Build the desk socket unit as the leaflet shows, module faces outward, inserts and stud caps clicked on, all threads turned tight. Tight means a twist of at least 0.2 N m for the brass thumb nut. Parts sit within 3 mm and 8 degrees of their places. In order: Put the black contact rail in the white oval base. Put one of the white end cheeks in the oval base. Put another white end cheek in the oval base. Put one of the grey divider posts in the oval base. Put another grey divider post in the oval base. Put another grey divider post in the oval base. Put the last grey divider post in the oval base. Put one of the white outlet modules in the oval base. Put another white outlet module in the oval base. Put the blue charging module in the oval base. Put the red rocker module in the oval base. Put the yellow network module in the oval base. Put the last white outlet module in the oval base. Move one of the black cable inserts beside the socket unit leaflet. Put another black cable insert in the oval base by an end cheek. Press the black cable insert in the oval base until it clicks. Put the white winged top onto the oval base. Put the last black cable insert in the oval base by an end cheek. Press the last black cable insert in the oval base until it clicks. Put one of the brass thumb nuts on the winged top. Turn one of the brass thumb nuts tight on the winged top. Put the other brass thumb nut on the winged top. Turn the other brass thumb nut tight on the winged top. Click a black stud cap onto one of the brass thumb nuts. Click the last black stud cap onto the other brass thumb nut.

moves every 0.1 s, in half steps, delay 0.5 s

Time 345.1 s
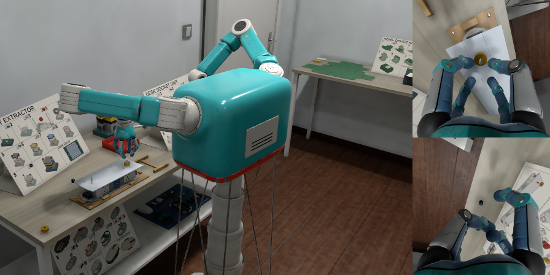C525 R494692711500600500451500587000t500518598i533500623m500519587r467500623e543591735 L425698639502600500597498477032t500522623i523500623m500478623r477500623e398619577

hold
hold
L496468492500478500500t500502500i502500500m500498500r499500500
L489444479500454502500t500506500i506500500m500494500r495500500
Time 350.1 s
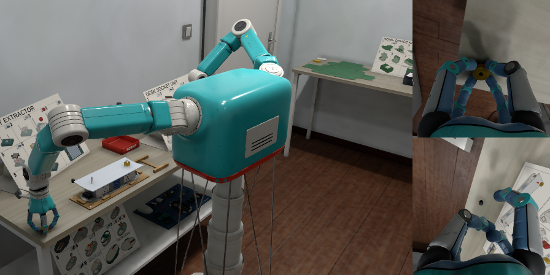C525 R494692711500600500451500587000t500518598i533500623m500519587r467500623e544591735 L372723549500600500454500589024t500518624i518500624m500481624r481500624e410617518

Lm500516492
Li485500492r517500491
hold
hold
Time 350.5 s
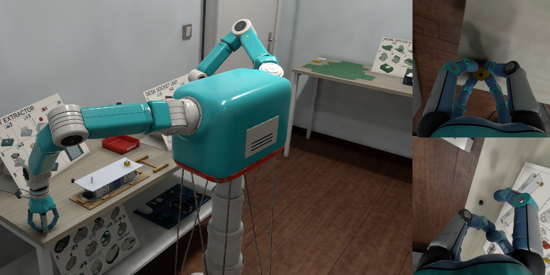C525 R494692711500600500451500587000t500518598i533500623m500519587r467500623e544591735 L372723549500600500454500589020t500516623i516500622m500482623r483500623e410617518

hold
L500474500
L502450506500492500500
L516440529500466500500
L527444556500442500500
L532454570500430500500
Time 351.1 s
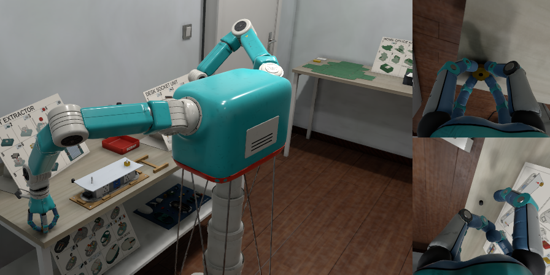C525 R494692711500600500451500587000t500518598i533500623m500519587r467500623e544591735 L372723549500600500454500589021t500516623i516500622m500482623r483500623e410617518

L534464572500426500500t500487493i483500491m500518490r518500490
L536468572500424500500t500485492i481500490m500520489r520500489
L536468570500424500500t500484491i479500488m500523487r523500487
L534468572502424500500t500483490i478500487m500524486r524500486e484492527
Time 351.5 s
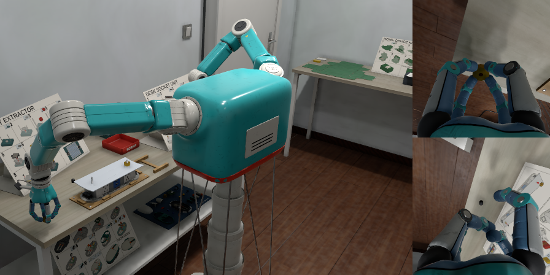C525 R494692711500600500451500587000t500518598i533500623m500520587r467500623e544591735 L374714553500600500440500580021t500516623i516500622m500482623r483500623e412613516

L534470570502422500500
L534470570500422500500
L536470570500424498500
L536468572500424498500
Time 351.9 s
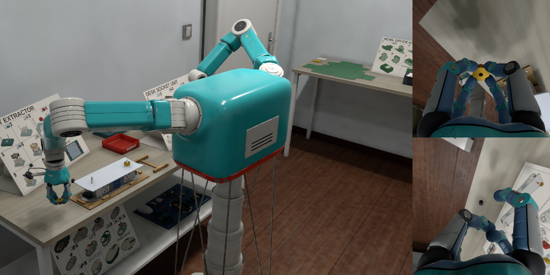C525 R494692711500600500451500587000t500518598i533500623m500519587r467500623e544591735 L381706568500600499407500537020t500515623i516500622m500482623r483500623e412611517

L536468572500424500500t500483490i477500486m500524485r524500485
L534468572500424500500
L534474568500428500500
L525502549500448500500m500525485
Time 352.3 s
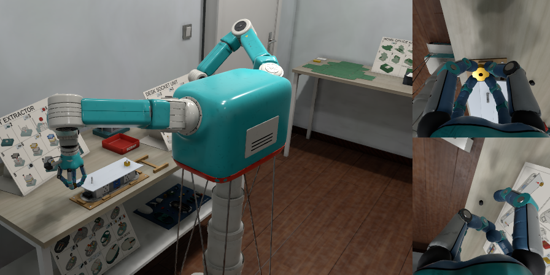C525 R494692711500600500451500587000t500518598i533500623m500519587r467500623e544591735 L389700584500600500402500481020t500515623i516500622m500482623r484500623e408610523

L513530523502470500500e488512529
L504526506502486500500
hold
L502498498
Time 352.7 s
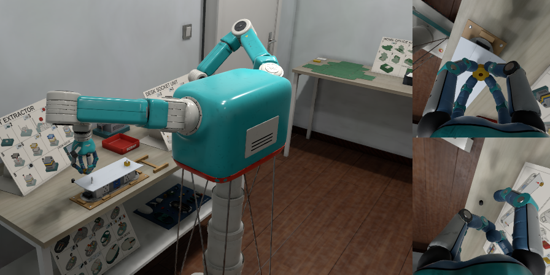C525 R494692711500600500451500587000t500518598i533500623m500519587r467500623e544591735 L396694599500600500427500431020t500515623i516500622m500482622r484500622e403610533

hold
hold
L502504492498500500500
L501510486498500498500
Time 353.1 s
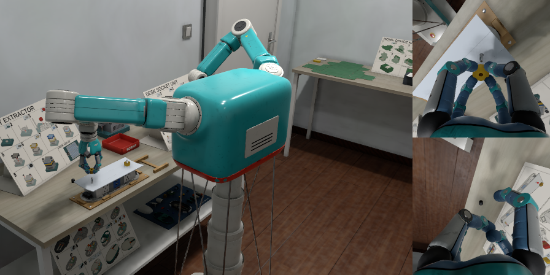C525 R494692711500600500451500587000t500518598i533500623m500519587r467500623e544591735 L399698605500600500443500418020t500515623i516500622m500482622r484500622e401612540

L501512488
L502512494
L502512500
L502512500t500482489i477501486r525501484
hold
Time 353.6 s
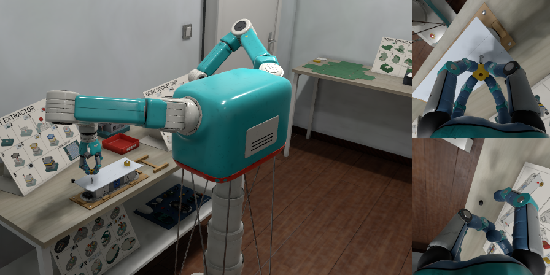C525 R494692711500600500451500587000t500518598i533500623m500520587r467500623e543591735 L399699604500600500443500418020t500515623i516500622m500482622r484500622e401613539

hold
L500498500
Li476501485m500526484r525501484
L502500500
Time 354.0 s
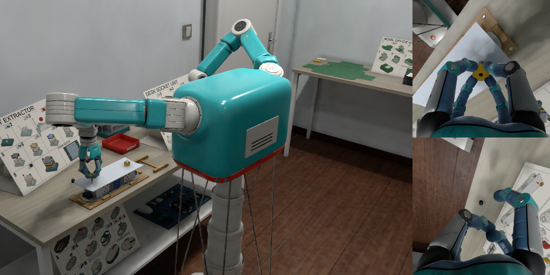C525 R494692711500600500451500587000t500518598i533500623m500519587r467500623e543591735 L399702603501600499443500418020t500515623i516500622m500482622r484500622e400614539

L502510500
L502520500
L502518500500500502500
L502510500500504502500
L502502500500530500500
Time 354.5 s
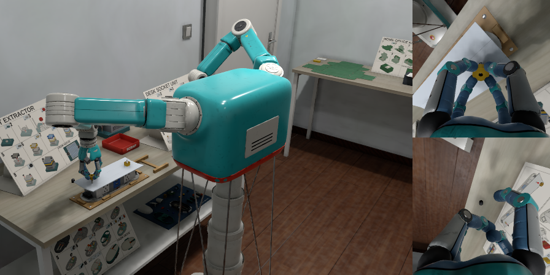C525 R494692711500600500451500587000t500518598i533500623m500519587r467500623e543591735 L399703603501600500443500418020t500515623i516500622m500482622r484500622e400615540

L502502500500560498500
L502502500500588498500t500481489i475501485r526501484
L502500500502608500500e500496502
L502500500502618500500
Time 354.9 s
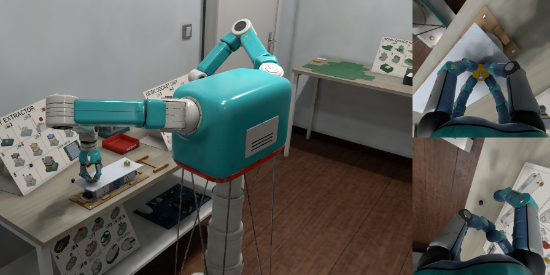C525 R494692711500600500451500587000t500518598i533500623m500519587r467500623e543591735 L399707603500600499443500418020t500515623i516500622m500482622r484500622e400617541

L504502498500620500500
L504502498500620498500e498496506
L504500498500620498500
L504502498500620500500
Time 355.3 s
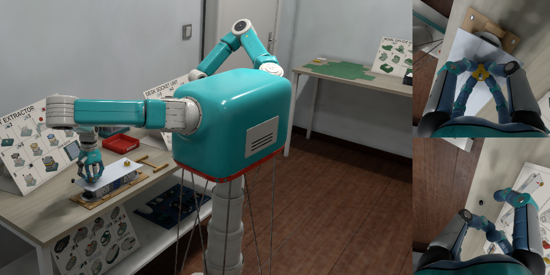C525 R494692711500600500451500587000t500518598i533500623m500519587r467500623e543591735 L399707603500600499415500447019t500515623i516500622m500482622r484500622e400617541

L504502496500620500500i476501486r526501484
L502500496500620498500e500498502
L502500496500620498500
L502500496500620500500e500496502
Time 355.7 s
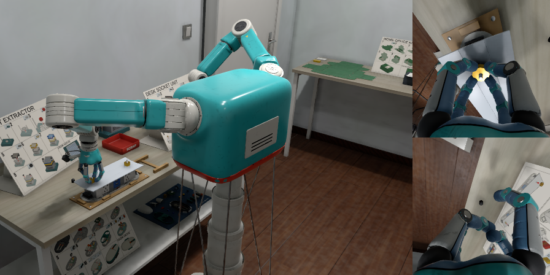C525 R494692711500600500451500587000t500518598i533500623m500519587r467500623e544591735 L399707603500600500405500531019t500515623i516500622m500482622r484500622e400616541

L502502496500620500500
L502502496500620500500
L500500496500620498500e498496506
L500500496500618498500
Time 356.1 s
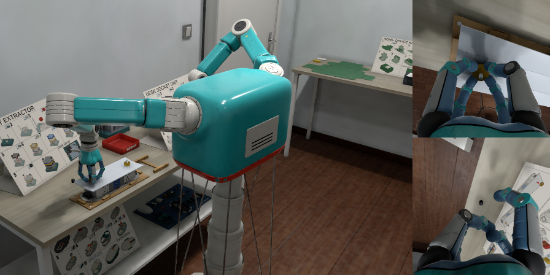C525 R494692711500600500451500587000t500518598i533500623m500519587r467500623e543591735 L399707603500600500464500593019t500515623i516500622m500482622r484500622e400615542

L500502496500618500500i476501486r525501484
L500500496500620500500
L500500496500620500500e500496504
L498500496500618500500
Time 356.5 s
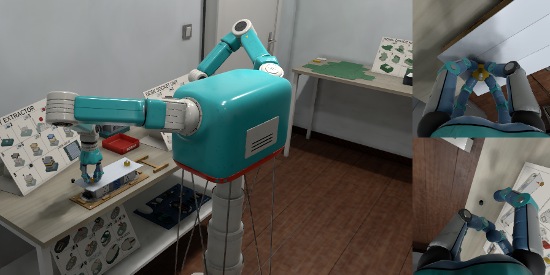C525 R494692711500600500452500587000t500518598i533500623m500520587r467500623e544591735 L399707603500600500550500587019t500515623i516500622m500482622r484500622e400615542

L498500498500618500500
L498500498500618498500
L498500498500620498500e498496508
L500500498500620500500
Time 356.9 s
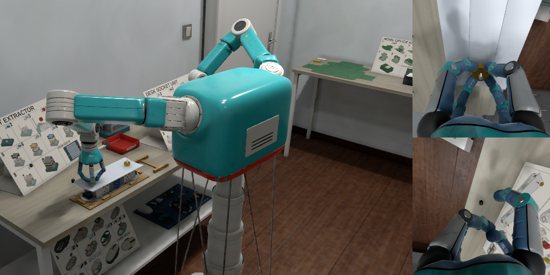C525 R494692711500600500451500587000t500518598i533500623m500519587r467500623e543591735 L399707603500600500599500516019t500515623i516500622m500482622r484500622e399614543

L500500500500612500500
L500500500500570500500
L500500500500526500500
hold
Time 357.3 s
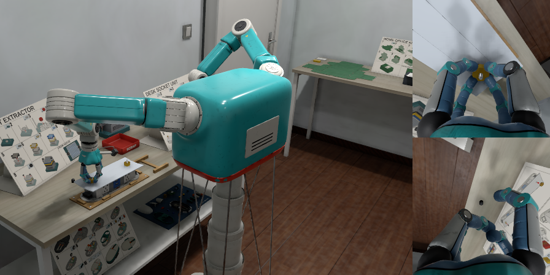C525 R494692711500600500451500587000t500518598i533500623m500519587r467500623e543591735 L399707603500600500576499434019t500515623i516500622m500482622r484500622e399613543

Li476501486m501526484r525501484
Lt500486492i482501490m501520489r520501489
L500500500500498500500t500495498i493500497m500507497r507500497
L500500500500496500500t500501500i501500500m500499500r499500500
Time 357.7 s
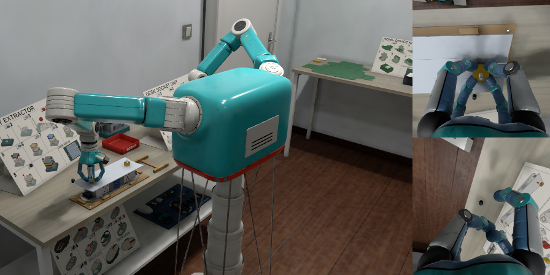C525 R494692711500600500451500587000t500518598i533500623m500519587r467500623e543591735 L399707603500600499512499401019t500515623i516500622m500482622r484500622e399613544

L500500500500488500500t500502500i502500500m500498500r498500500
L500500500500472500500t500503500i503500500m500497500r497500500
L500500500500436500500t500503500i503500500m500497500r497500500
L502498498500402500500e500500502
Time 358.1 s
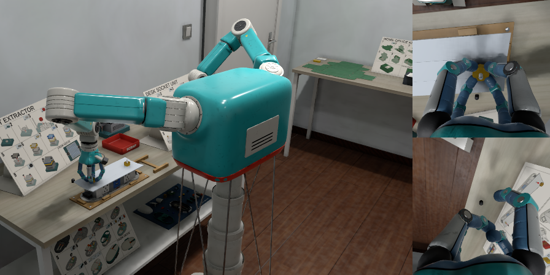C525 R494692711500600500451500587000t500518598i533500623m500519587r467500623e543591735 L399707603500600499509499400020t500515623i516500622m500482622r484500622e399613544

L502496498500384502500t500502500i502500500m500499500
L502496500500380502500t500502500r499500500
L502498498500382500500t500502500i502500500r499500500
L500498498500382500500r498500500e500500502
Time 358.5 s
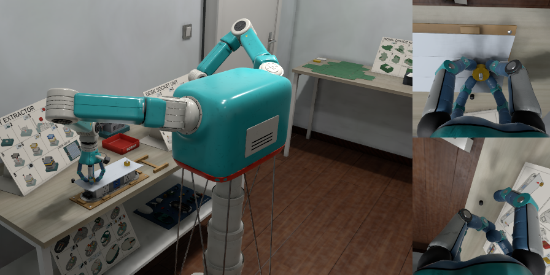C525 R494692711500600500451500587000t500518598i533500623m500520587r467500623e543591735 L399707603500600499525499403026t500519623i519500623m500480623r481500623e399613544

L500496498500380502500m500499500
L502496500500380502500
L502498500500382500500
L502498500500382500500
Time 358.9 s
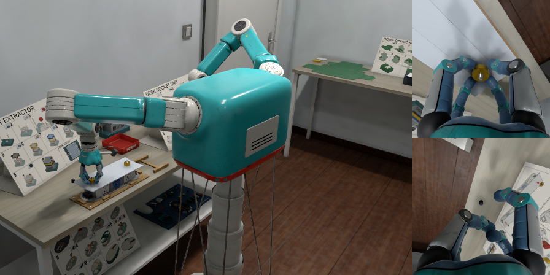C525 R494692711500600500451500587000t500518598i533500623m500519587r467500623e543591735 L399708603500600499589499455030t500521623i521500623m500478623r479500623e399614543

L502496498498380500500e500500502
L502496498498380502500
L500496500500382502500
L500498498500382500500
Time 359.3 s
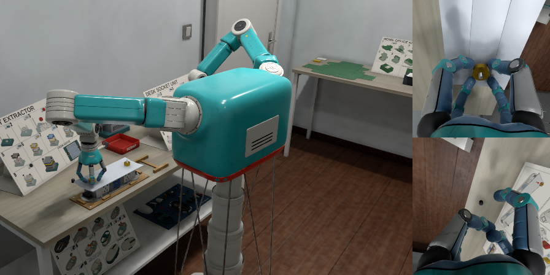C525 R494692711500600500451500587000t500518598i533500623m500519587r467500623e543591735 L399707603500600500591500541032t500522623i523500623m500477623r477500623e399614543

L502498498500380500500e500500500
L502498500498380502500
L502496500498382502500
L502498500500382500500
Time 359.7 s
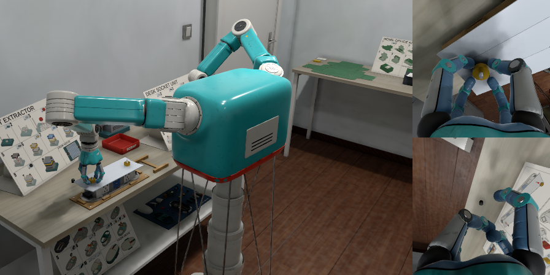C525 R494692711500600500452500587000t500518598i533500623m500519587r467500623e543591735 L399707603500600499526501597032t500522623i523500623m500477623r477500623e400614542

L502498498500380500500e500500502
L500498498500380502500
L500496500500382502500
L502496500500382500500
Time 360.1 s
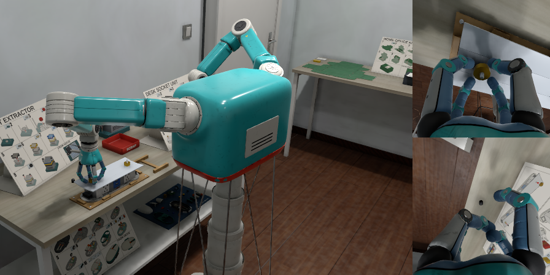C525 R494692711500600500451500587000t500518598i533500623m500519587r467500623e543591735 L399707603500600499441501581032t500522623i523500623m500477623r477500623e400615542

L502498498498380500500
L502498498498380500500e500502500
L502498500500382500500
L500496500500390502500
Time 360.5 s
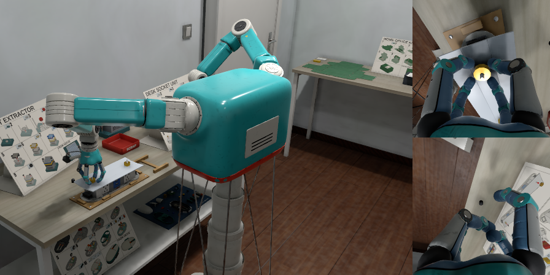C525 R494692711500600500451500587000t500518598i533500623m500519587r467500623e543591735 L399707603500600500400500505032t500522623i523500623m500477623r477500623e400616541

L500496498500430500500
L502498498500474500500
hold
L502498500
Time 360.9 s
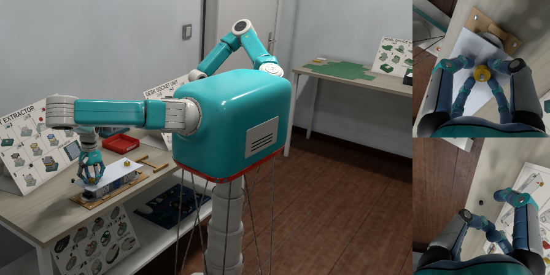C525 R494692711500600500452500587000t500518598i533500623m500519587r467500623e544591735 L399707603500600499433500426032t500522623i523500623m500477623r477500623e400617541

Lt500496500i497500500m500503500r503500500
Lt500495500i496500500m500504500r504500500
L500496500500504500500t500495500i496500500
L500496500500512500500t500496500i496500500m500504500r504500500
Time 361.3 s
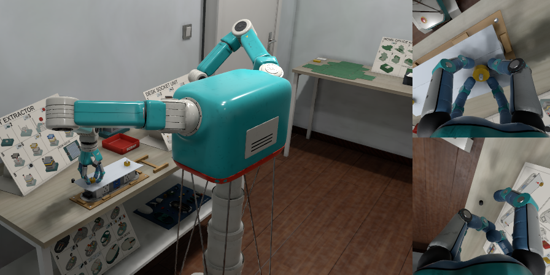C525 R494692711500600500451500587000t500518598i533500623m500520587r467500623e544591735 L399707602500600499470500405032t500522623i523500623m500477623r477500623e400617540

L502498498500526500500i496500500m500504500r504500500e498492506
L502498498500562500500t500495497i493500497m500507497r507500497
L502498500502598500500t500487492i482500490m500519489r519500489
L502498500502616498500t500481488i476500484m500526483r526500483
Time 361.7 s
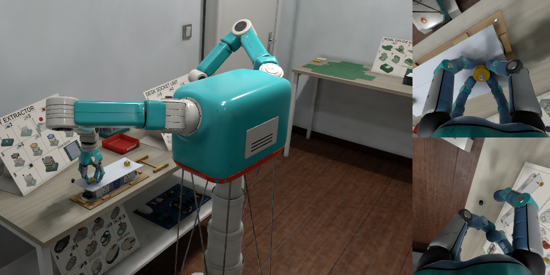C525 R494692711500600500451500587000t500518598i533500623m500519587r467500623e544591735 L399707603500600499469499405026t500519623i520500623m500480623r479500623e400618540

L502496500500620500500t500483490i479500487m500523486r524500485
L502496500500620500500t500481489i477500485m500526484r527500483
L504496500500620500500t500482490i478500487m500525485r526500484e500492504
L502496500502620498500t500480488i475500484m500528482r529500481
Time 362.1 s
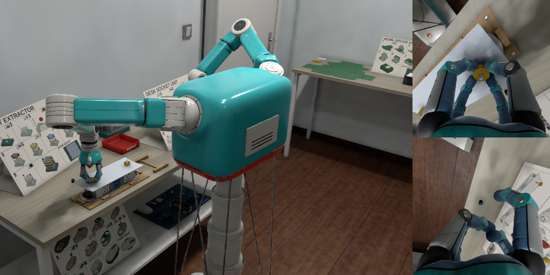C525 R494692711500600500451500587000t500518598i533500623m500519587r467500623e543590735 L399707602500600499439499421022t500516623i516500622m500482623r482500623e400616541

L504496500500620498500
L502496500500620500500i476500484m500527482e498494506
L504496500502620500500r528500481
L504496498502620500500i477500485m500526483
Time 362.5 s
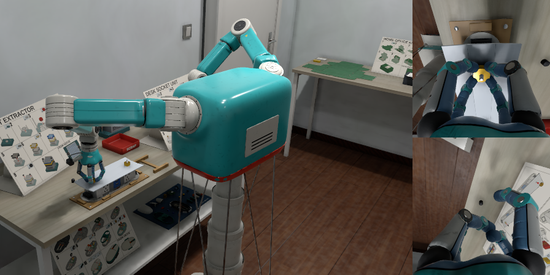C525 R494692711500600500451500587000t500518598i533500623m500519587r467500623e543591735 L399707602500600499400500497019t500515622i514500621m500483622r482500622e400617541

L504496498500620500500
L504496496500618500500e500492502
L504496496500618498500
L504496496498620498500
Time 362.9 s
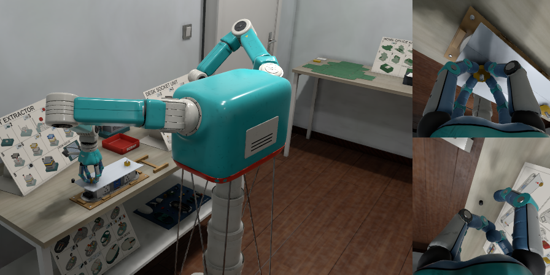C525 R494692711500600500451500587000t500518598i533500623m500519587r467500623e544591735 L399707603500600499435501576019t500515622i514500621m500483622r482500622e400615542

L502496494500620500500
L502496494500620500500
L502496494500620500500e500492502
L502496494500620500500
